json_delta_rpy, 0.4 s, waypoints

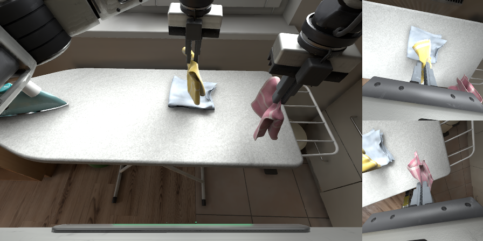R 347 -208 1057, 0 0 -100, -20 -98 0, 3. L 497 -30 1040, 0 0 -100, -10 -99 0, 8. Base. Head 0 57. Camera 110 0 1335, 54 0 -84, 0 -100 0

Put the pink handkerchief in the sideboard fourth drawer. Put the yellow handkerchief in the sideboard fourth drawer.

{"right": {"grip": 0.04}, "left": {"position": {"x": -0.7, "y": -36.3, "z": -15.7}, "rotation": {"roll": -0.1, "pitch": 0.1, "yaw": -1.2}, "grip": 0.04}, "head": {"pan": 0.0, "tilt": -0.1}}
